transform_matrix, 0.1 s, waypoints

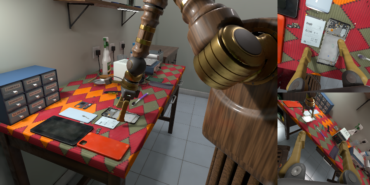R 382 -68 261, 37 84 -39, 91 -25 33, 100. L 390 349 41, 16 23 -96, 96 -25 10, 79. Camera -210 549 401, 83 -39 -40, -40 -91 5
right matrix: -0.181 0.909 0.374 0.382 0.476 -0.252 0.843 -0.068 0.861 0.331 -0.387 0.261; gripper: 0.100
left matrix: 0.217 0.962 0.163 0.390 0.939 -0.251 0.233 0.349 0.265 0.102 -0.959 0.041; gripper: 0.079

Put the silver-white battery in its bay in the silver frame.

right matrix: -0.181 0.910 0.374 0.382 0.476 -0.252 0.843 -0.068 0.861 0.330 -0.387 0.261
left matrix: -0.316 0.949 0.018 0.385 0.937 0.309 0.162 0.382 0.148 0.068 -0.987 0.042; gripper: 0.086
